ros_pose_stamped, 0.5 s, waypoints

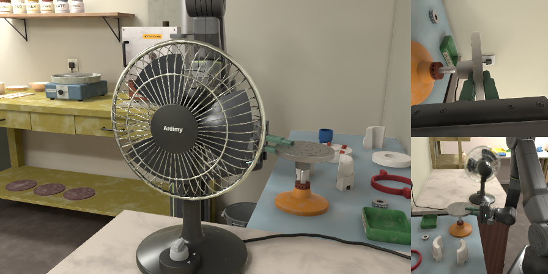R 491 -68 147, 94 33 -2, 2 0 100, 14. Camera 1213 -756 424, -83 50 -25, 52 86 1
pose: {position: {x: 0.4907, y: -0.0678, z: 0.1471}, orientation: {x: 0.413, y: 0.580, z: 0.573, w: 0.405}}
gripper: {position: 0.0135}

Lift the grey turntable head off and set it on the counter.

pose: {position: {x: 0.5169, y: -0.1400, z: 0.1204}, orientation: {x: 0.486, y: 0.534, z: 0.518, w: 0.458}}
gripper: {position: 0.0000}
